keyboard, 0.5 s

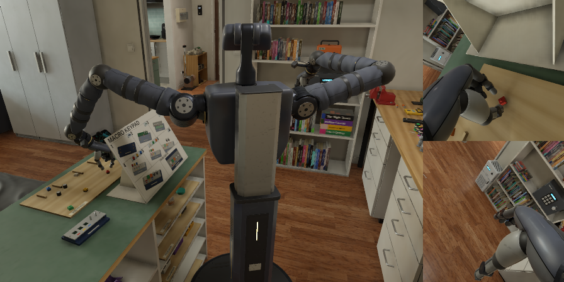R 457 424 1522, 0 100 0, -14 0 99, 96, tips 15 -12 123, 21 106 124, 4 106 125, -13 107 122, -28 104 102. L -500 670 1220, 0 100 0, -84 0 -54, 12, tips 15 -28 124, 15 -65 125, 6 -43 74, -10 -40 66, -22 -39 59. Base. Camera 714, -1 41 91, 100 2 0

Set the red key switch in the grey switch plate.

L> d1 f8 s1
